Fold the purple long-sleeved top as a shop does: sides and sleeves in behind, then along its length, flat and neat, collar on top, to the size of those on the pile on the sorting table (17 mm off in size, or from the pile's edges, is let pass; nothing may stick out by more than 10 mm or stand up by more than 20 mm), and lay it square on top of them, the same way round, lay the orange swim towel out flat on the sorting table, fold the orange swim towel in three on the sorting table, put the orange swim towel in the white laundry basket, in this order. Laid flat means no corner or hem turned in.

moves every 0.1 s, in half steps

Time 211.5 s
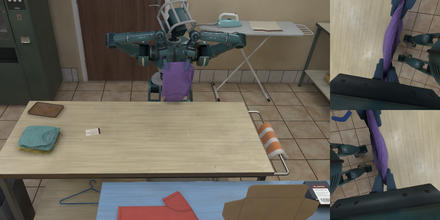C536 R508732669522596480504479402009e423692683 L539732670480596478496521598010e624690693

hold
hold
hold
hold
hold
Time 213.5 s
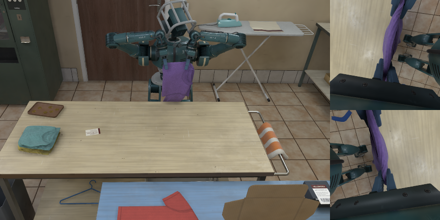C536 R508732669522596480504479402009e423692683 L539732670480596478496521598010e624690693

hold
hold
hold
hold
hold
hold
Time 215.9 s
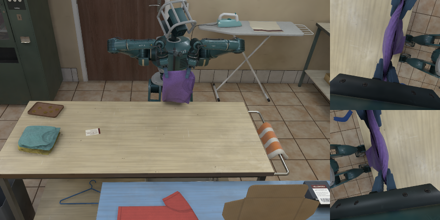C536 R509738651521597489504488401009e426698675 L540738652480597487496512599010e620696685

R502524451508500499500e513518481 L502526451509500500500
R503526453509500500500 L502528451509500500500
R503528453509500500500 L503528453509500500500
R502532455509500500500 L503530457509500500500
R502534455507500501500 L503534457509500500500
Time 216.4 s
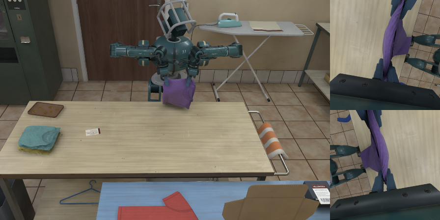C536 R509745639521598496504495400009e430703670 L541745640480598494496505600010e616702679

R503534457507500501500 L501536458507500501500
R503536459508500499500 L501536458507500501500
R502538460508500499500 L502536460509498500500
R502538460509500500500 L502538460509500500500e478518479
R502540460509500500500 L502540462509500500500
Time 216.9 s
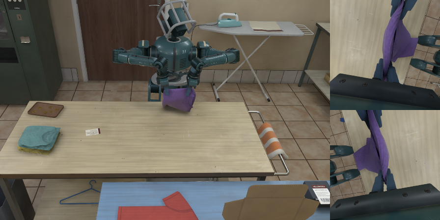C536 R510755627521598504504503400009e435710664 L541755628479598503496497600010e612708673

R502540462507502501500 L502540462507500501500
R501542464507502501500e524520485 L501542464507500501504
R502542466509500500500e527520486 L501544464509500500500
R502544466508500499500e526526484 L502544466509500500500
R502546466506500499500e528530483 L500544467508500499500
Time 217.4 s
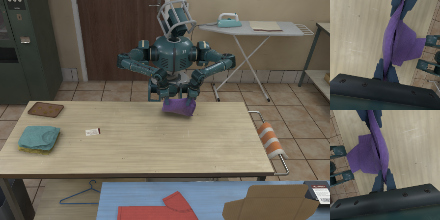C536 R510765619520597511504510401009e442716660 L541766620479597509496490599010e605715667

R501546469507500501500e527526488 L501544469506500499500
R502546471507500501500 L502546471507500501500
R503546468507500501500 L501548469507498501500
R503546468506500499500 L501546469506498499500
R501546469506500499500 L501546469506500499500
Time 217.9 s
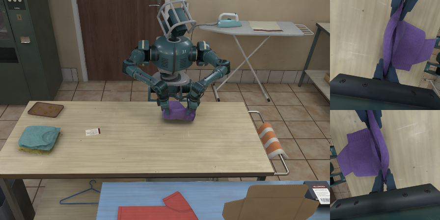C536 R511779609520596518504518402009e451724656 L542779611479596516496482598010e597723663

R501546469504500500500 L501546469
R502548466504500500500 L500546467504500500500
R501546469504500500500 L501546469504500500500
R502538475 L500538476504500500500
R501526482503502501500 L501526482
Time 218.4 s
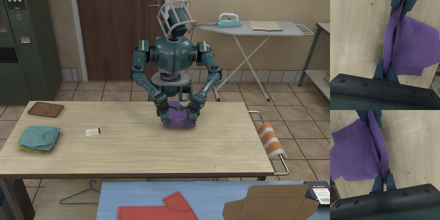C536 R511790602520595522504522403009e463733655 L542790603479596520496478598010e584733660

R500514491 L500512491
R501504497500500500500
hold
L500500500
hold
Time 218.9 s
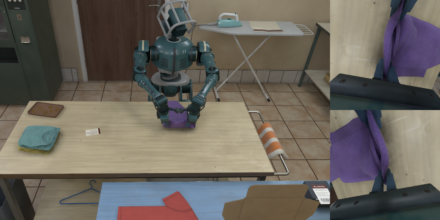C536 R511792601520595523504522403009e466735655 L542792602479596521496478598010e582734660

hold
hold
hold
hold
hold
R500500500500500500519 L500500500501500502518
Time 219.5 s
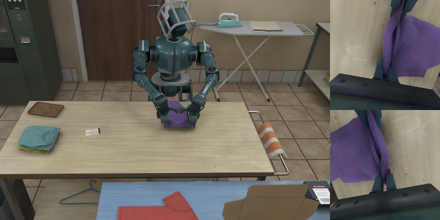C536 R511792600520595523504522403009e466735655 L542792602479596521496478598010e582734660

hold
hold
hold
hold
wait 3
R499500494498500501500 L499498494497500499500
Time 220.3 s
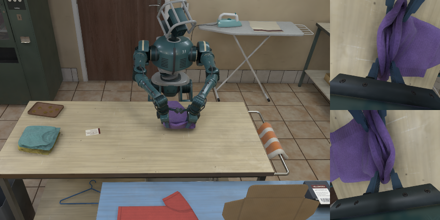C536 R511792600520595522504522403028e466735655 L542792601478595521496478597028e582734660

R501500487494500501500 L501498487495500498500
R501498478491500500500 L501498478490500498500
R502496471487500499500 L502498471487500499500
R502498466484500498500 L502496466485500500500
R502498466482500499500 L502496466482500499500
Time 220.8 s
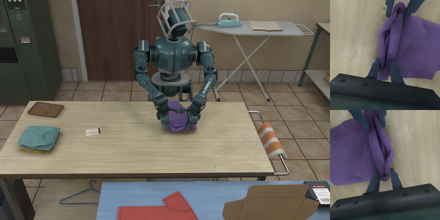C536 R511792593520597512504512401028e468734655 L542792595479597511496488599028e579734659

R502498466482500499500 L500498465482500499500
R502498466482500499500 L502498466482500499500
R501498469482500499500 L499498470482500499500e508492503
R501494473481500497500e482486499 L501496473482500499500e519484503
R501486478484500498500 L501486478482500499500
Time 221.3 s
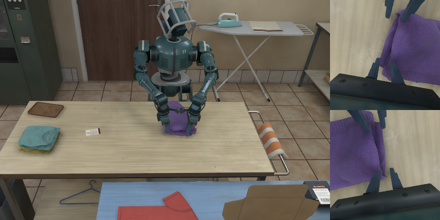C536 R512791586521598498504497400028e467733655 L542791587480598496496503600028e580732659

R499478483487500499500 L502478484485500500500
R501472488488500499500 L501472488489500500500
R499472492491500500500 L500472491491500500500
R500478496493500499500 L499476494493500499500
R501482497 L501484497
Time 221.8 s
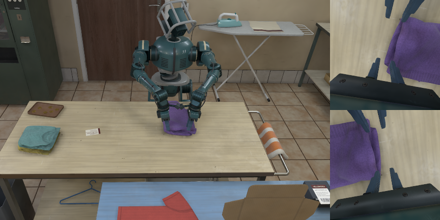C536 R512784583522597488504487401028e463729655 L543784584480597486496514599028e585728660

R500490500498500501500 L502492499498500501500
hold
L500500500
hold
R500500500500502500508 L500498500500498500512
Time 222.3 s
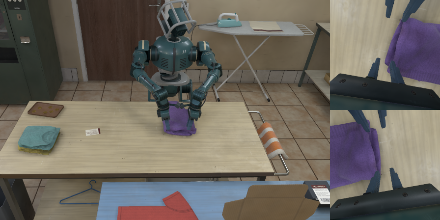C536 R512783583521597488504486401028e463728655 L543784584480597486496514599028e585727660

R501494508502506499500 L508494503503494503500
R502486519502510499500 L519488503508488507500
R503478531504516498500 L530482504512482512500
R505476540508522499500 L535480509516476515500
R509474544508524499500 L540478511516472517500
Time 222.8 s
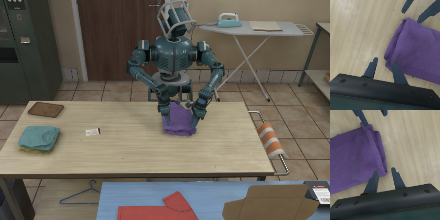C536 R513779590520597488490490401036e456724656 L549780585473596491480504598040e589727661

R514476546508524499500e477468508 L537478510516472517500
R514478546508524499500 L535482510516474517500
R514482546510524498500 L534484511516474517500
R517486547510524498500 L532488512517474519500
R520490548508524499500 L529492511516474517500
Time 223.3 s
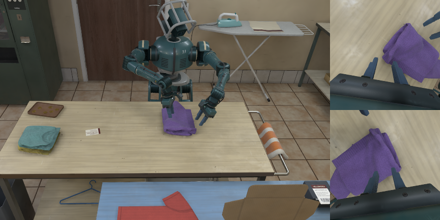C536 R516774601520598491470497405036e451717658 L557775588461592496460487591040e598727662

R521494547506528499500 L529496511516472517500
R523500547504530500500 L527498512516472517500e535500510
R528502547503532501500e503474507 L526500514516474517500e539502513
R531504550502536499500 L528500518516474517500
R537502549502536499500 L529502520516474517500
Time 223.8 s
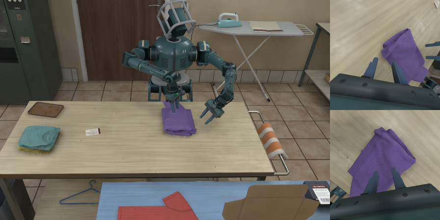C536 R524774615517598488442500419036e451712659 L566775592447585498441465573040e609728666

R540506550500536500500 L527504521516474517500
R543506551500536500500 L522504521516474517500
R544508553500536500500 L522504521516474517500
R542508549500536500500e540474506 L520506520516474517500
R541510547502536499500e545474508 L517508519516474517500
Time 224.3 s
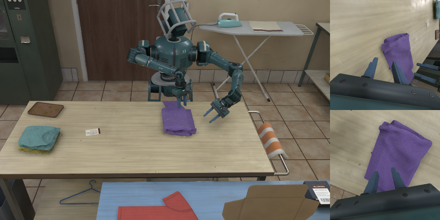C536 R534776627512598483421499439036e459706660 L571776597436577496433448553040e621732672

R538510546502536499500e544478509 L512506517516474517500
R535510543500536500500e543486507 L507506515517474519500
R531512539500534500500e540488506 L503508512517474519500
R528516538500532500500 L501510508516474517500
R525522537500532500500 L501514508516474517500
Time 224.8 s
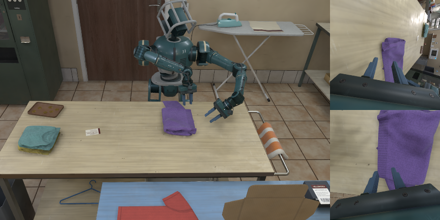C536 R544779639506598480405500469036e470702662 L573778600426566490434429525040e629736679

R525526535500530500500 L500518509516472517500
R524530533500530500500 L501520506516472517500
R522532530500528500500 L500518504516474517500
R518528525502524499500 L500516504513480514500
R512520517502518499500 L499512503509484509500
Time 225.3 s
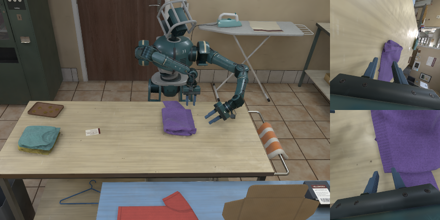C536 R550787646501598480400500494036e480703664 L573783602421558481441419500040e635740684

R504510509 L500506500504492505500
hold
L500500500500500500500
hold
hold
R501504502
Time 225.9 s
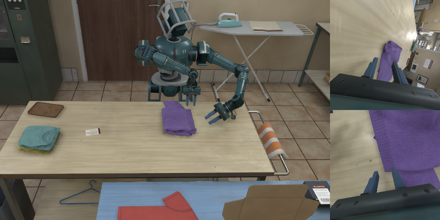C536 R550787647501598480400500496036e482703664 L573784602420557480442418498040e635741685

R500510504
R501518508
R500522509e510502502
R500526509
R501526506
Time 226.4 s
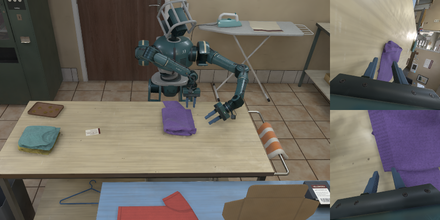C536 R550793649501598480400500496036e483704664 L573784602420557480442418498040e635741685

R500526504
R500526500
R500522500
R500516500
R500508500
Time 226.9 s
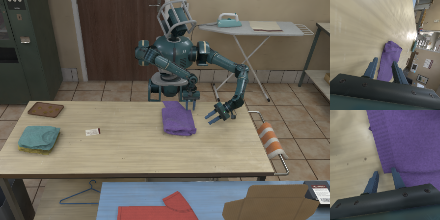C536 R550798649501598480400500496036e485707663 L573784602420557480442418498040e635741685

hold
hold
R500502500
R500504500
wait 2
R499504498499502498492
R497504499
R493504499500500500500
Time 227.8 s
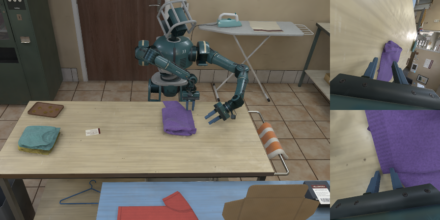C536 R550798649501598479400500497028e485707663 L573784602420557480442418498040e635741685

R491504500500498500492
R491504500
R494504501502500499492
hold
R498504501500500500495
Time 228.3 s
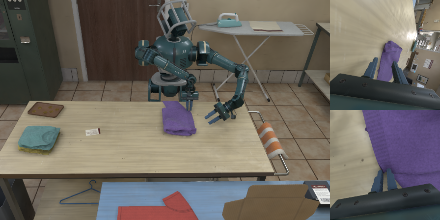C536 R548798649501598479400500496012e483707662 L573784602420557480442418498040e635741685

hold
R501504502500500500497
hold
hold
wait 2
R500496500
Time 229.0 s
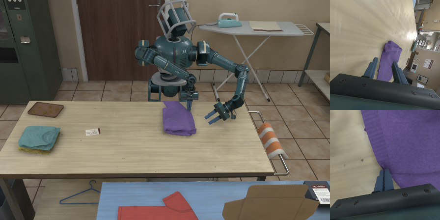C536 R548798649500598479400499496002e483707663 L573784602420557480442418498040e635741685

R499486498
R500472496
R499462494
R496460491e488478508
R495460489e488478508
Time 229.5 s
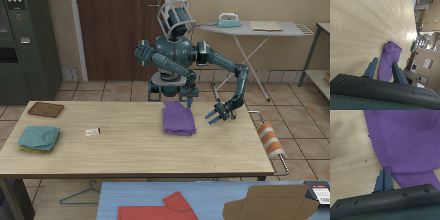C536 R548791648501598479400500496002e481703663 L573784602420557480442418498040e635741685

R495462489e485480507
R492462488
R491462489
R490462487
R487464486
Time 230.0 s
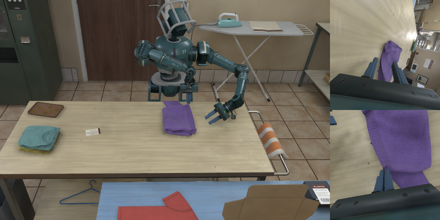C536 R545780644501598479400500496002e476699665 L573784602420557480442418498040e635741685

R487466486
R488472488
R491480491
R496490495
hold
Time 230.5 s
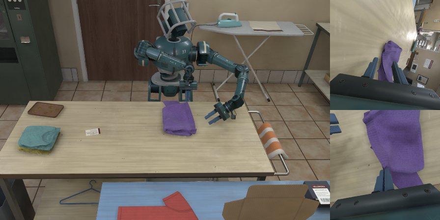C536 R543775642501598479400500496002e473697665 L573784602420557480442418498040e635741685

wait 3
R494496496 L495502502
R489490494 L489502505501500502500
R481484491 L486504508
R477480488 L483504510499500503500
R475478487e476486506 L481506511499500503500
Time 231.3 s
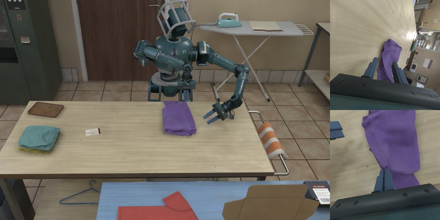C536 R540772640501598479400500496002e469696665 L571784603420556480443418498040e636742686

R475478487 L479504512
R475478487 L481504511501500502500
R475480487 L481506511501500502500
R480482489 L484504509499500503500
R486488493 L488502508499500503500
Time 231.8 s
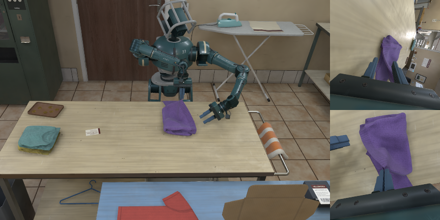C536 R533766637501598479400500496002e462694667 L565785606419554480445417498040e637743686

R493492494
hold
R500500500
hold
hold
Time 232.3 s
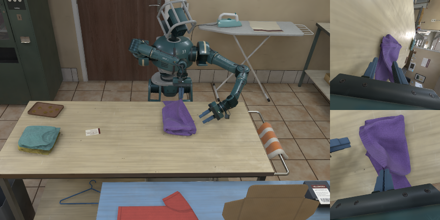C536 R532766636501598479400500496002e462694667 L564786607418554479445416498040e637743687

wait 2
R502500504 L497500499
R502498510 L496500495
R504496518 L493500494
R504496523 L492500493
R504498524 L491500491
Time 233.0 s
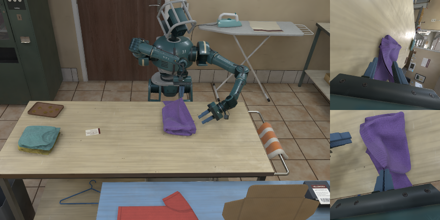C536 R533765640501598479400500496002e462693667 L563786605418554480446416498040e636743685

R504498523 L491500491
R505496520 L493500494
R504496514 L494500496
R503498507
hold
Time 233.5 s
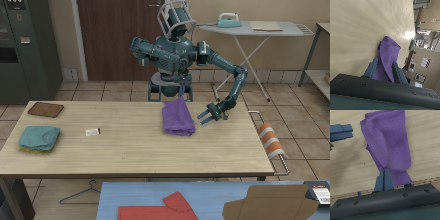C536 R534764644501598479400500496002e462691668 L561786604418554480446416498040e634744684

hold
hold
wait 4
L501498506504498500508
L500496515512498501500
L498492525517498503500
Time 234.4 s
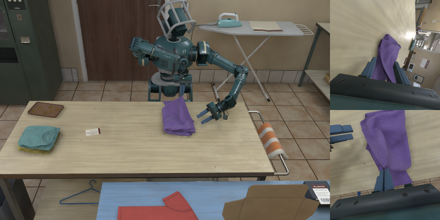C536 R534764644501598479400500496002e462691668 L561785606418554482446416493048e635743684

L499492531521496504500
L497492532524494505500
L495492533524494505500
L494494531524496505500
L495494528526496504500
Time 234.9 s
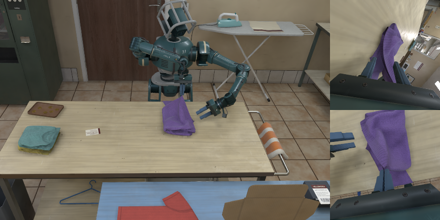C536 R534764644501598479400500496002e462691668 L560783615417554489450418473048e637741687

L495496524524496505500
L495496522524496505500e502506504
L493498523525494506500
L492498521524494505500
L492498517524496505500
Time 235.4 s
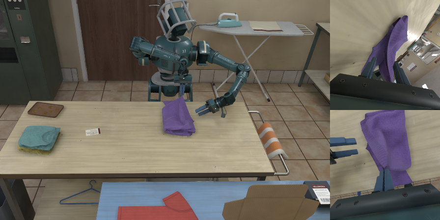C536 R534764644501598479400500496002e462691668 L559782621415552497455424452048e638742688

L491496515524496505500
L491500513524496505500e497514497
L490500511524494505500e497516497
L486500508521496504500e492516493
L481500506517496503500e492510493
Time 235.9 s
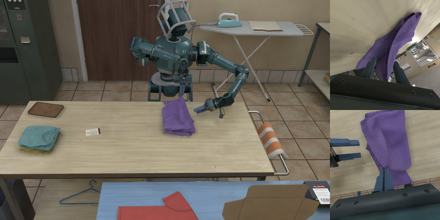C536 R534764644501598479400500496002e462691668 L556782623413549504460434436048e637744688

L473506503510498502500e489516490
L466508502
L462508499
L461508500
L461510502
